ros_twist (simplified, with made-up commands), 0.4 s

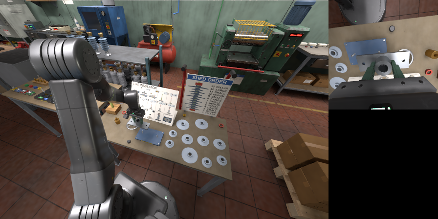R 264 -428 144, 1 0 -100, 99 15 1, 44. Base. Head -62 45. Camera -132 -75 763, 33 -63 -71, -89 -46 0

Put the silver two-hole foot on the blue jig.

twist: {linear: {x: -0.156, y: -0.074, z: -0.080}, angular: {x: -0.01, y: -0.01, z: 0.03}}
gripper: {position: 0.034}
cmd_vel: {linear: {x: 0.000, y: 0.000}, angular: {z: 0.000}}
head: {pan: 0.00, tilt: 0.00}
